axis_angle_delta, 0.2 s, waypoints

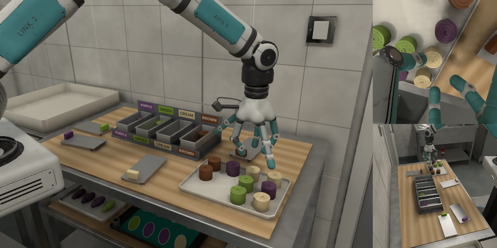R 617 -244 108, 0 0 -100, 96 -29 0, 46, tips 0 -31 146, 113 -36 129, 18 25 146, -19 25 147, -113 -37 129. Base. Camera -31 -641 492, 65 65 -39, 70 -71 -2

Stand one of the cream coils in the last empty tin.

position: 0.1 -1.0 -0.2; rotation: -0.89 0.20 -0.42 0.4; gripper: 4.7; thumb: 0.0 0.0 0.0; index: 0.0 0.0 0.0; middle: 0.0 0.0 0.0; ring: 0.0 0.0 0.0; little: 0.0 0.1 0.0
base: 0.0 0.0 0.0
